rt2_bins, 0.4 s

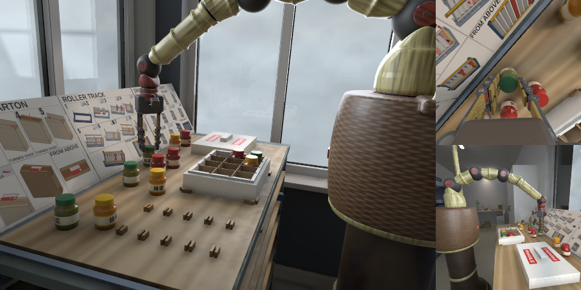R 812 94 91, 0 0 -100, -58 -82 0, 40. Base. Camera 102 972 395, 43 -87 -26, -89 -46 6

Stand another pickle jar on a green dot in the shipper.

0 128 128 144 128 128 128 197 128 128 128
